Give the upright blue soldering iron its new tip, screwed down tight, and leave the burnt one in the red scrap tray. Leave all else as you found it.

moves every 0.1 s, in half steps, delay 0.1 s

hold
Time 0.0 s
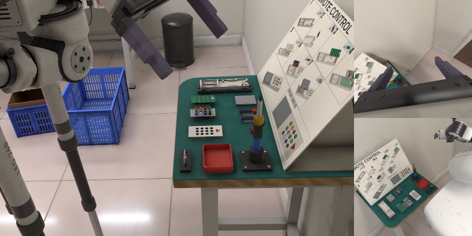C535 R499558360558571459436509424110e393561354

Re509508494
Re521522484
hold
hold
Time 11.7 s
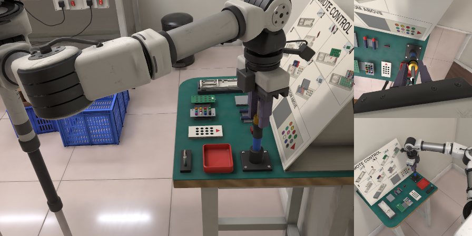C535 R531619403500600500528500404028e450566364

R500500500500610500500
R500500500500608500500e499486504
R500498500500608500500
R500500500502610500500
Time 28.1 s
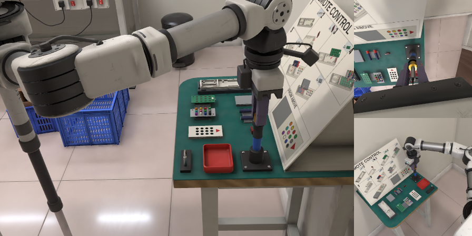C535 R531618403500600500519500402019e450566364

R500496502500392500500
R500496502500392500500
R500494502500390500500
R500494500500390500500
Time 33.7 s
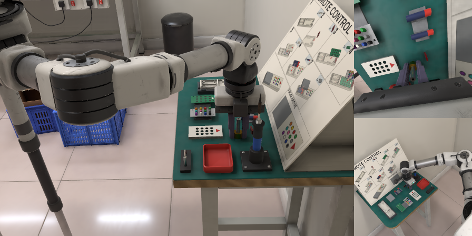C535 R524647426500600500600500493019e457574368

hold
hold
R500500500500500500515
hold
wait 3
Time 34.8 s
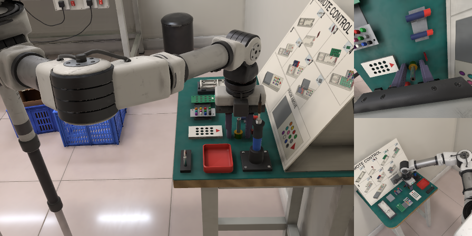C535 R525646426500600500600500493034e457573368

R501402494498526492500
R502392489499552484500
R505394483501582475500e458446486
R506402478508600470500e453462479
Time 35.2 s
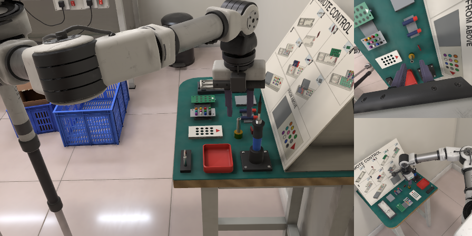C535 R525627425506600499596494474034e453562368

R507410472514604467500e456486474
R505418462517604464503e452488473
R503430455523604463500e451506467
R505452440529600462490e445520460
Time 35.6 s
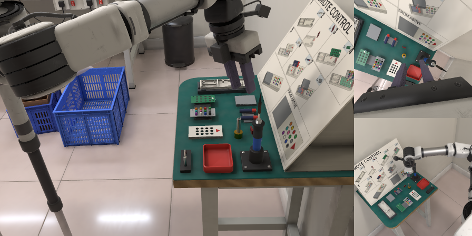C535 R526608419527596494551480416034e443557363

R507482423533596463500e438530455
R514510428531576470483
R523536453519544480500
R526546479507516493497
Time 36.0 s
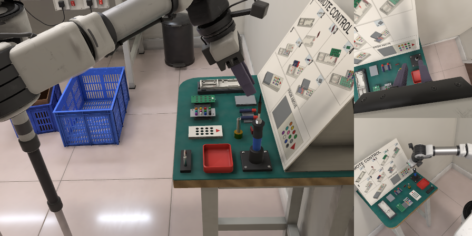C535 R528602405546588490485496401021e432562355

R523540491502504498500
R514524497
R506512499
R502502500498500500482
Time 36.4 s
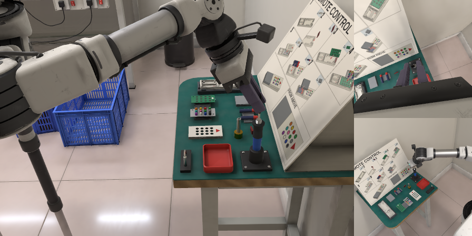C535 R532610402549587489477501403018e433567354

R500500500
R498500500500500500500
hold
hold
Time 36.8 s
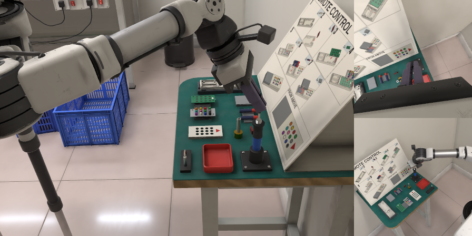C535 R532610402549586488477500403005e433567354

R500500500
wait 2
R500480500
R500462500
R498454500
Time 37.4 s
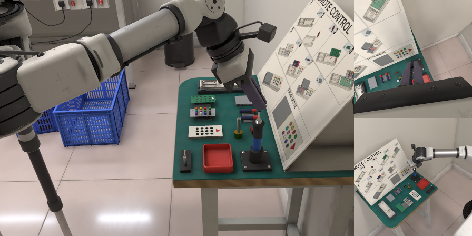C535 R532608402549586489477500403005e433566354

R500462500
R500476500
hold
R500498500
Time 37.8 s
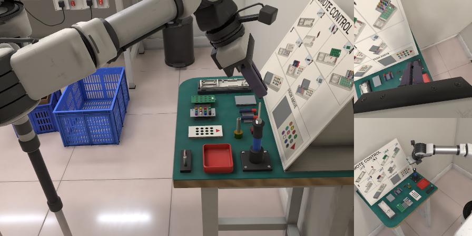C535 R532602402549587489477500403005e433563355

hold
hold
hold
R468502504501500506500
R436506506502500512500
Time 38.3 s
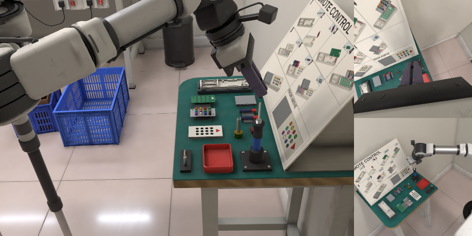C535 R532601402549587489477500403005e433563355

R408520510503502518500
R400544511506502521500
R418574510507502523500
R446600505507502525500
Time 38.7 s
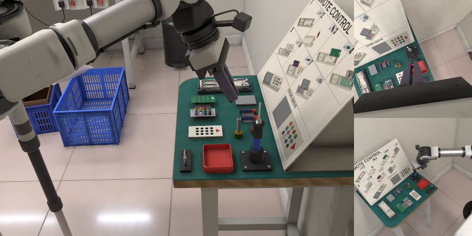C535 R516606404540591490476500403005e425563352

R472616503505502524500
R488616502504500520500
R496604501502500512500
R498586500501500506500
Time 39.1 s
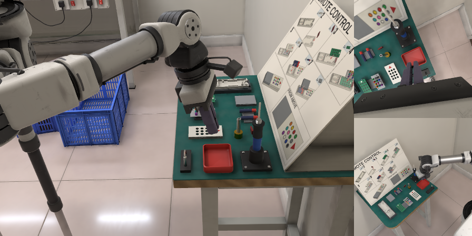C535 R508628405524597494475500403005e426571350

R500564500
R500544500
R500522500
hold
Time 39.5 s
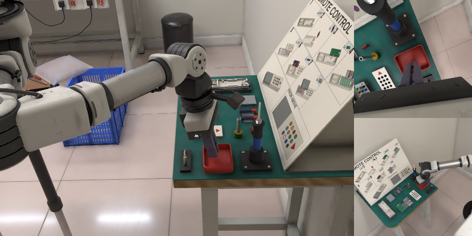C535 R508642405522597494475500403005e428578350

hold
R500500500500500500514
R500500500500500500513
hold
hold
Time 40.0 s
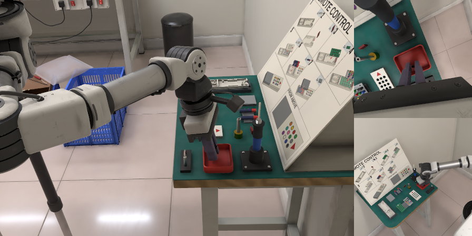C535 R508643405522597494475500403018e428578350

R500496500
R502476500499502494500
R500450498498504488500
R491428494494506481500e466472492
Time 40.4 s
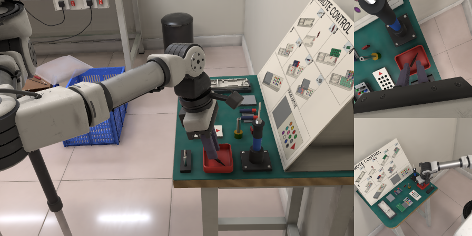C535 R508640405524597493474500403018e427577349

R478424490491508475505
R452452485491508473500
R431488483493508475508
R433508483496506480500
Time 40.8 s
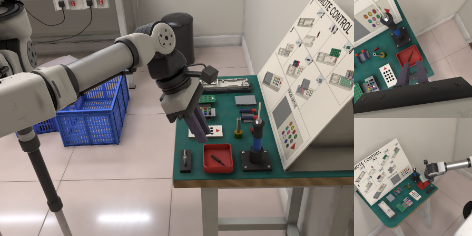C535 R501628403540591486469499405021e417572347

R453508487497502486500
R476506494
hold
R498502500
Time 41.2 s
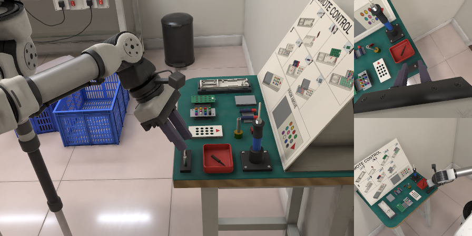C535 R493629401548586484468500405026e403574345

hold
R500502498500502500496
R502520498
R502540498500500500492
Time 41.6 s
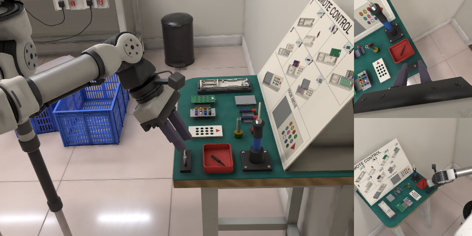C535 R493630401547587484467500406026e403574345

R502550498
R502548500
R502538500
R500528500
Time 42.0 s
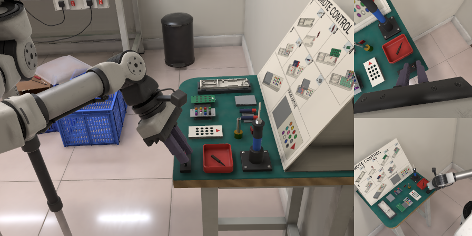C535 R493640400547587484467500406018e404579344

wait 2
R500500500
R500500500500500500482
hold
R500500500
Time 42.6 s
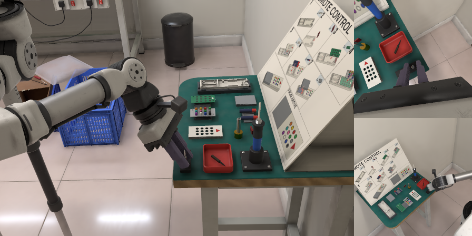C535 R493642400547587484467500406018e404581344

hold
hold
hold
hold
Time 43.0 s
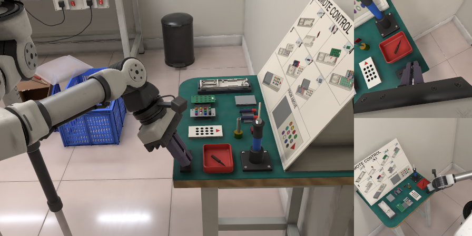C535 R493642400547587484467500406005e404581344

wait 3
R500484500
R500468500
R500462500
R500468500
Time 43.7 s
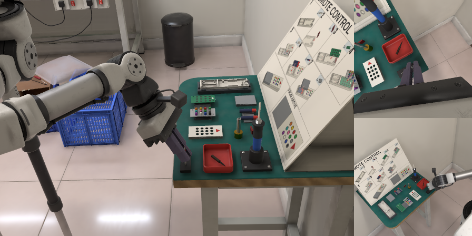C535 R493638400547587484467500406005e404579344

R500482500
R500494500
hold
hold
R508472500
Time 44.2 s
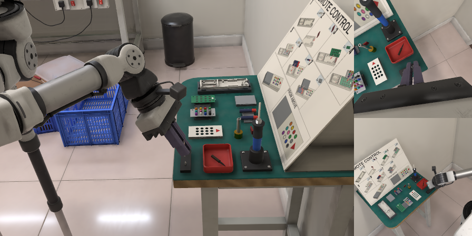C535 R493635400547587484467500406005e404577344

R515444501500498500500
R521416502500496500500
R527402501500494500500
R535396503500494500500
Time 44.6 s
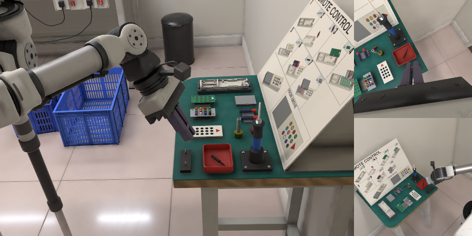C535 R496622401548587485469500405005e405572345

R545400503500494500500
R562414504500494500500
R578428505500494500500
R593450506500494500500
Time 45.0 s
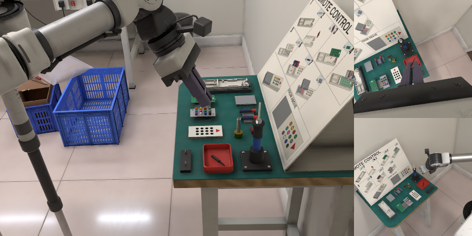C535 R507602401548587487473500404005e411563348

R601470505500496498500
R595494504500496498500
R580510503
R553524502500498498500
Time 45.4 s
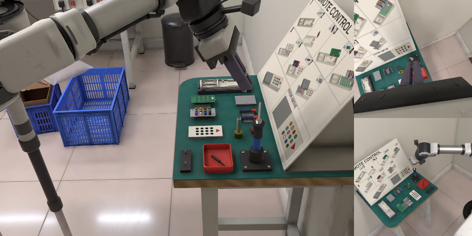C535 R527597402548587489476500403005e427560353

R529532502
R512524500
hold
hold
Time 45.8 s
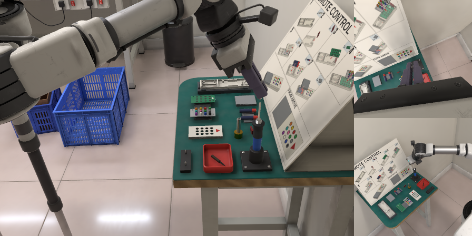C535 R532602402549587489477500403005e433562355

hold
R498502500
R498506500
R498508500
R500510500
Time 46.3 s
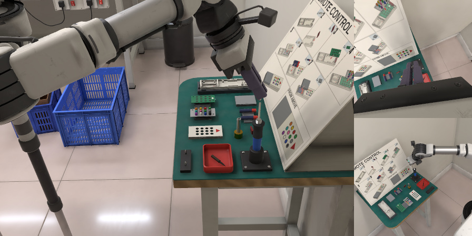C535 R532603402549587489477500403005e432562355

R500512500
R500512500
R500512500
R498514500
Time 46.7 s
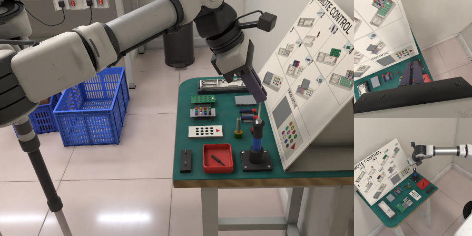C535 R532605402549586489477500403005e432563354

R498514500
R498512500
R498512500
R498514500
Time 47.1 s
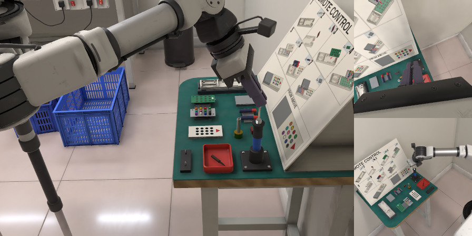C535 R532607402549586489477500403005e432564354

R498514500
R498512500
R498512500
R498512500
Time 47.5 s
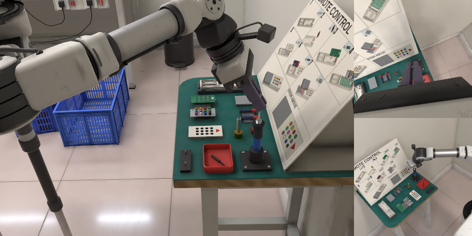C535 R532610402549586489477500403005e433565354

R498512500
R498514500
R500500500500500500500
R500500500500500502500
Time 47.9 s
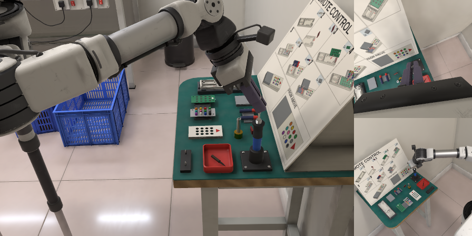C535 R532611402550586489477500403005e433566354

hold
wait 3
R500500500500500500517
hold
hold
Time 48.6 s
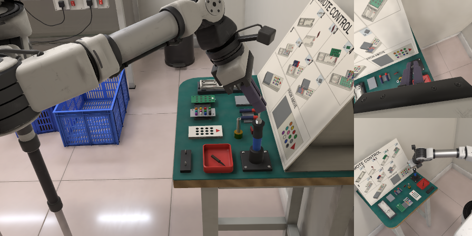C535 R532611402549586489477500403005e433566354

hold
hold
R498484500
R498456500500500500504
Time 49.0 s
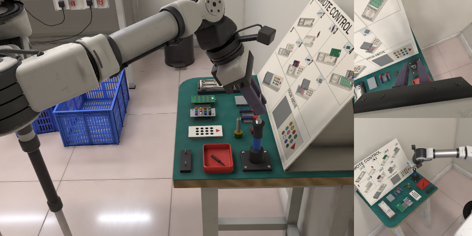C535 R532611402549586489477500403022e433566354

R496440519491482508500
R489444549480454520500
R484470573471428530500
R481500579468414537503
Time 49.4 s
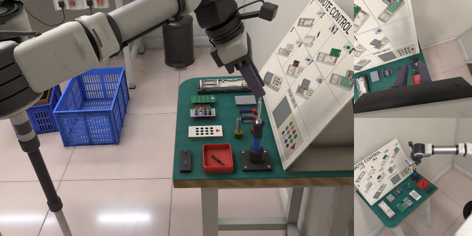C535 R531601407545589490492493401026e435560357

R482526573471404538500
R483542560477400537506
R484558544483400536500
R488570531488398533505
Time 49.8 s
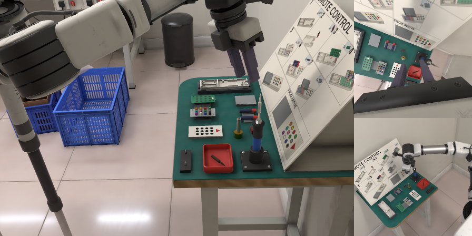C535 R527604422525597494558480421035e447558364

R489584518494402532500
R491594508498408529500
R494588503500434520500
R498570502502468508500
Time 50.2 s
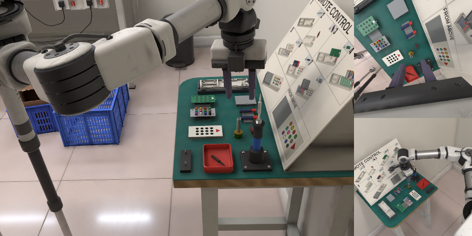C535 R525621426504600499598496478040e455569367

R500542500
R500518498500498500505
hold
hold
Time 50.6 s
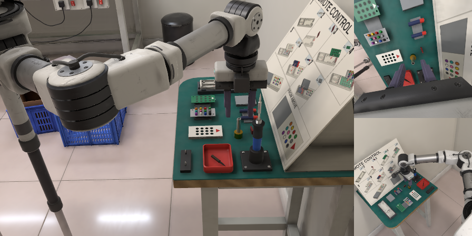C535 R525631426500600500600500493040e457575367

hold
R500500500500500500505
R500500500500500500497
hold
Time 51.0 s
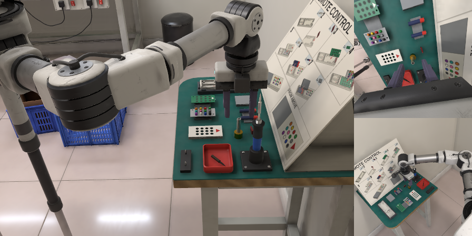C535 R525631426500600500600500493045e457575367

hold
R500524502500500500492
R502548502500500500488
R502562502
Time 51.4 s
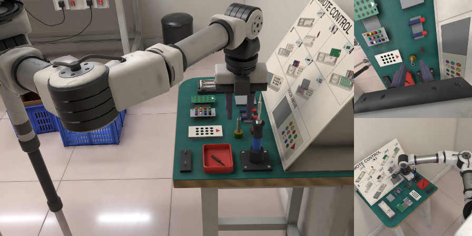C535 R525634427500600500600500493030e457576367

R500558500e504536499
R500546500
R500534500
R500518500
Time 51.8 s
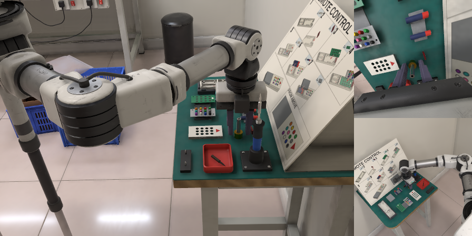C535 R525645427500600500600500493030e458582367

hold
hold
R500500500500500500470
hold
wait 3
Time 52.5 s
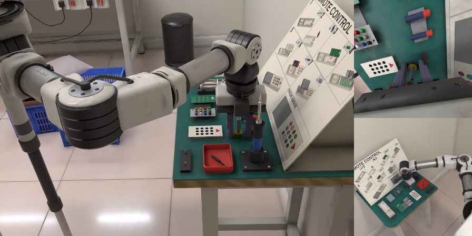C535 R525647427500600500600500493030e458584367

hold
hold
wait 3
R498500500
hold
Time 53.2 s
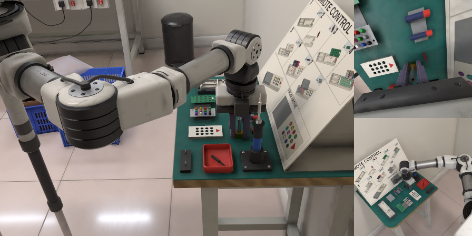C535 R525647427500600500600500493019e458584367

hold
hold
R500478500
R500456500
R500436500
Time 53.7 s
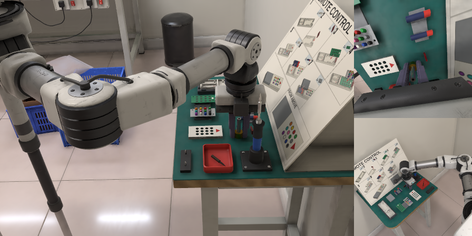C535 R525645427500600500600500493019e458583367

R500430500
R500438500
R500454500
R500476500
